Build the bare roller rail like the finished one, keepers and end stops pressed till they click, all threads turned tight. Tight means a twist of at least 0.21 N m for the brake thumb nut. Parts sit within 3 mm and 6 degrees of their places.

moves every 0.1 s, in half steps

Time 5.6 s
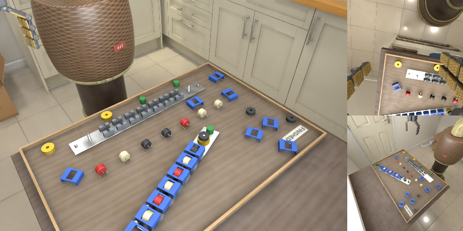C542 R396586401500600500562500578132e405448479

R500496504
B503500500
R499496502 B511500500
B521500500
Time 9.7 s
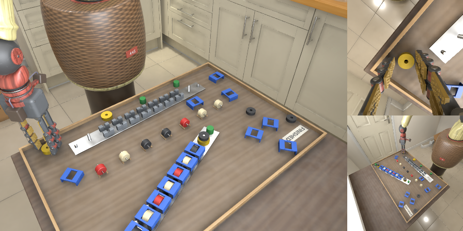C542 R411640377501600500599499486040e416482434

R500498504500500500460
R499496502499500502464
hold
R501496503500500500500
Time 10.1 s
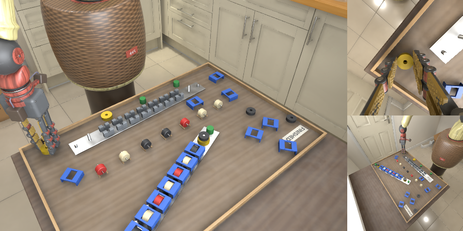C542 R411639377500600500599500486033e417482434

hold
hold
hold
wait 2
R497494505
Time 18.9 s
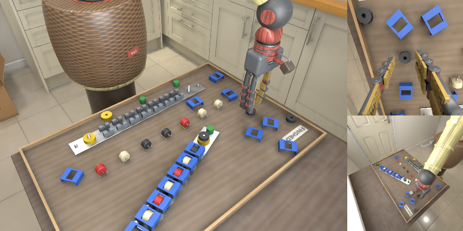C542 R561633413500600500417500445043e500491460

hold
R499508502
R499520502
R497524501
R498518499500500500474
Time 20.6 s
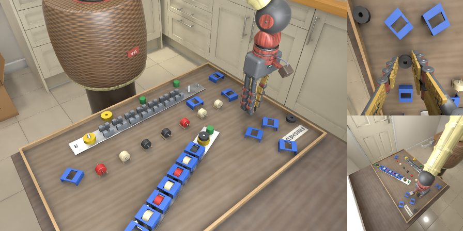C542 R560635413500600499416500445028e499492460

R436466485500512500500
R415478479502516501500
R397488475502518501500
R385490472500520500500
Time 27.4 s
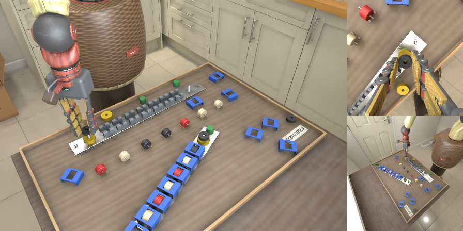C542 R439631384500600500402500518028e433473441

R500506500
R499506502
R501504503
R501504503
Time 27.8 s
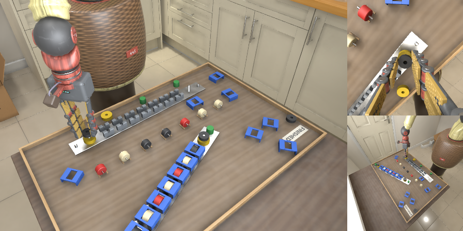C542 R439633384500600500402500518028e433475440

R499504502
hold
hold
hold
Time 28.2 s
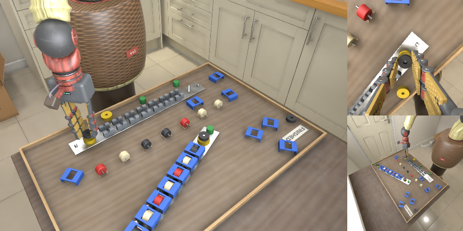C542 R439634384500600500402500518028e433475439

R499500502500532500500
R501502503500568500500
R501502503498594499500
R501502503500610500500
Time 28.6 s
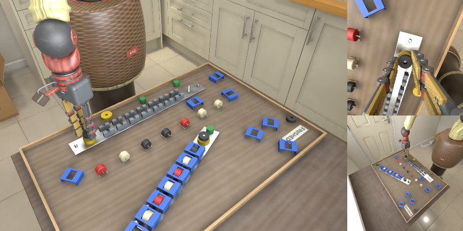C542 R439634384500600500424500565028e433476439

R501502503500618500500
R503502504499618502500
R504502502500618500500
R504502502498618499500
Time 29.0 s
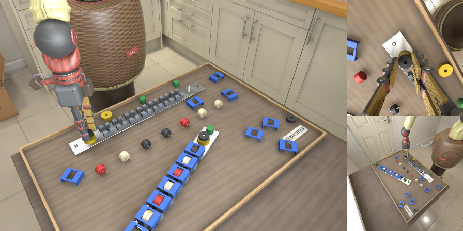C542 R439634384500600500502500600028e433476439

R504502500498618499500
R504502500500618500500
R504502500498620499500
R505502498498620499500
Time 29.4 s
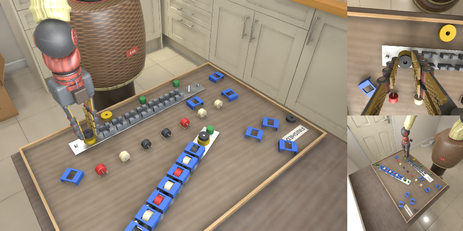C542 R439634385500600501578500562028e433476439

R505502498498618499500
R505502498497618501500
R504502497497620501500
R504502497497618501500
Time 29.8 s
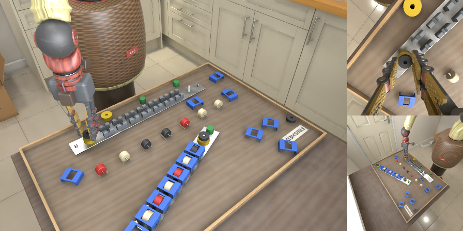C542 R439634385500600501598501479028e434476439

R502502496498618499500
R502502496497618501500
R502502496497620501500
R502502496497620501500
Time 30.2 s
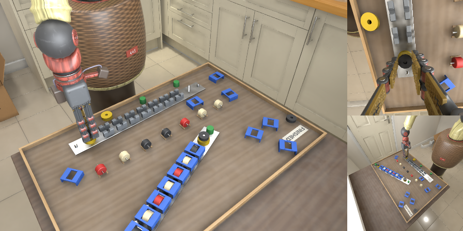C542 R439634384500600501546501411027e434476438

R500502496497618501500
R499502497497618501500
R499500497497618501500
R499500497497618501500
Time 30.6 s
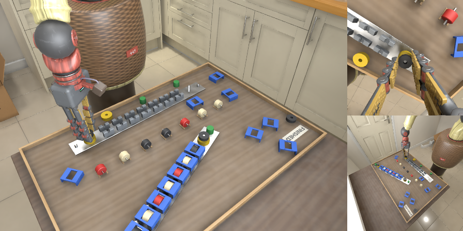C542 R439634384500600501461501408027e433476438

R498498499497620501500
R498498499499614502500
R498496499499586502500
R498496499499554502500
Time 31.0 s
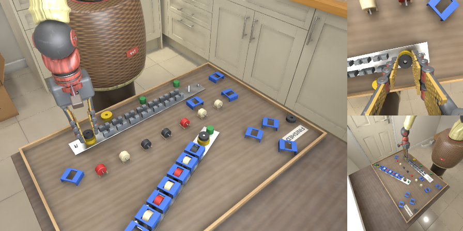C542 R439634384501600501410501456027e433476438

R497496501497528501500
hold
hold
R498496499499506502510
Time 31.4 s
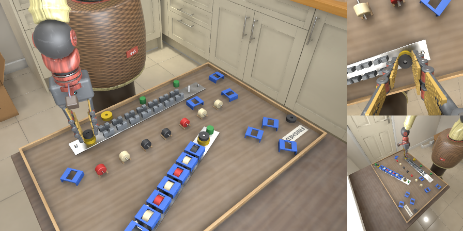C542 R439634384501600500407501463027e433476439

R497496501499510502508
R497498501499508502500
R499496502499498502500
R499496502499468502500
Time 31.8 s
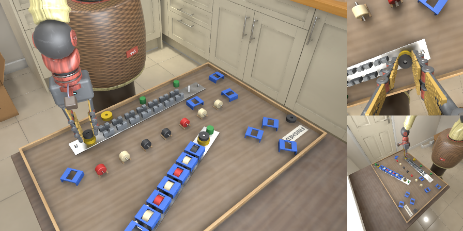C542 R439634384501600501407501464027e433476439

R501496503497434501500
R501496503497406501500
R499496502500388500500
R501496503500382500500
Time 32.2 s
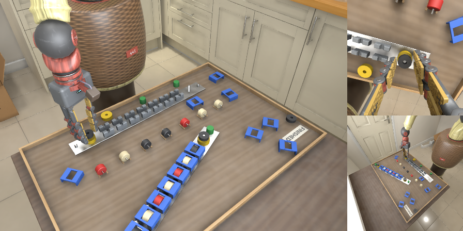C542 R439634384500600500455500411036e433476439

R501496503500380500500
R498496504500380500500
R498496504500382500500
R498496504500382500500
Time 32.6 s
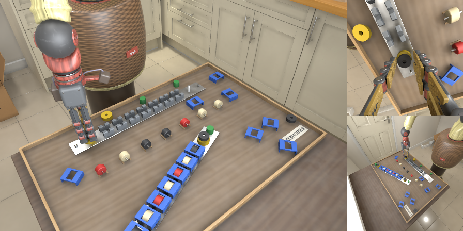C542 R439634384500600500541500409036e434476439

R499496502501380498500
R499498502501380498500
R499498502500380500500
R500496504498380499500
